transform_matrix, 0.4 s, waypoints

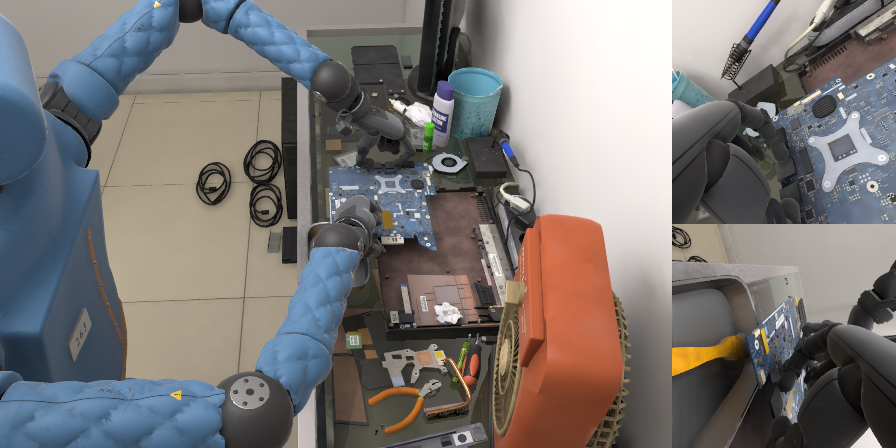R 597 195 52, 56 30 -77, -25 95 20, 12, tips 17 25 108, 25 63 110, 6 44 66, -13 42 59. L 635 397 49, -1 0 -100, -98 -17 1, 21, tips 17 -20 108, 26 -70 110, 6 -45 64, -14 -43 56. Camera 500 -556 823, 3 71 -70, 100 -5 0
right matrix: -0.788 -0.246 0.564 0.597 -0.079 0.949 0.304 0.195 -0.610 0.195 -0.768 0.052; gripper: 0.012; thumb: 0.017 0.025 0.108; index: 0.025 0.063 0.110; middle: 0.006 0.044 0.066; ring: -0.013 0.042 0.059
left matrix: 0.173 -0.985 -0.008 0.635 -0.985 -0.173 0.003 0.397 -0.004 0.008 -1.000 0.049; gripper: 0.021; thumb: 0.017 -0.020 0.108; index: 0.026 -0.070 0.110; middle: 0.006 -0.045 0.064; ring: -0.014 -0.043 0.056

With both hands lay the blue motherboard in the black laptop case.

right matrix: -0.785 -0.265 0.561 0.667 -0.093 0.944 0.316 0.155 -0.613 0.196 -0.765 0.048; gripper: 0.000; thumb: 0.019 0.041 0.101; index: 0.024 0.046 0.099; middle: 0.006 0.044 0.065; ring: -0.013 0.042 0.058
left matrix: 0.172 -0.985 0.000 0.705 -0.985 -0.172 0.002 0.354 -0.002 0.000 -1.000 0.047; gripper: 0.006; thumb: 0.020 -0.039 0.101; index: 0.024 -0.051 0.100; middle: 0.006 -0.045 0.063; ring: -0.013 -0.043 0.056
